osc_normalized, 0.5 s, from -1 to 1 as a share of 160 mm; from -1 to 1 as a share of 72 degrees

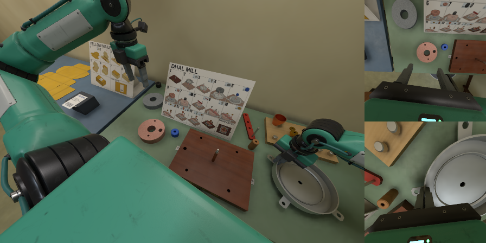R 516 -181 45, 0 2 -100, -38 -93 -2, 3. L 367 407 304, 0 0 -100, 0 -100 0, 65. Base. Camera 119 42 550, 54 36 -76, 56 -83 0

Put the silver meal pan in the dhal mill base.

[-0.173, 0.622, 0.401, -0.004, -0.003, -0.067, 0.99, 0.000, 0.006, -0.002, 0.000, 0.000, 0.000, -0.18, 0.000, 0.000, 0.000]
